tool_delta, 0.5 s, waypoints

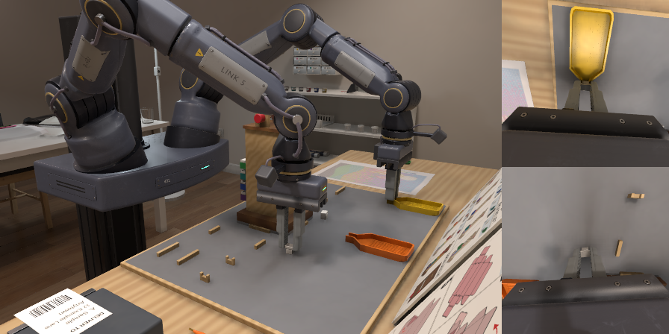R 66 322 644, 0 100 0, -89 0 46, 16. L 325 320 883, 0 100 0, -58 0 -81, 16. Base. Camera 354, 0 28 96, 100 1 0

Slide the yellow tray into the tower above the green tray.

R499499500500500500484 L499500480500499500484 B501499500
